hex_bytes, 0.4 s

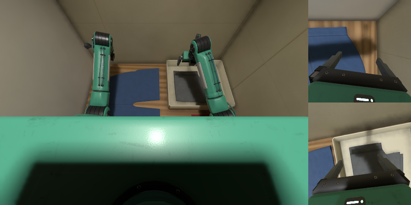R 216 584 533, 0 94 35, 100 0 0, 110. L -303 598 547, -25 95 18, 24 -12 96, 110. Base. Head 0 66. Camera 748, 0 91 40, 100 0 0

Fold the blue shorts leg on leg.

800800800800800800000A36515A6D9E189B5FE000800800800800800
